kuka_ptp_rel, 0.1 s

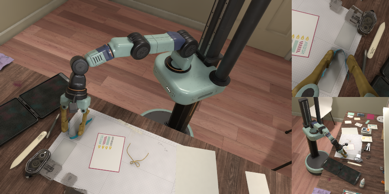R joints -2 70 34 28 59 -62, 547 104 20, 31 41 -86, 80 -60 0, 39. Torso joints 573. Camera 589 541 700, -38 -52 -76, -88 46 12

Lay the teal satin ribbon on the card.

PTP_REL {A1 -0.03, A2 -0.29, A3 0.58, A4 0.07, A5 -0.28, A6 -0.14}
GRIP(36.0)
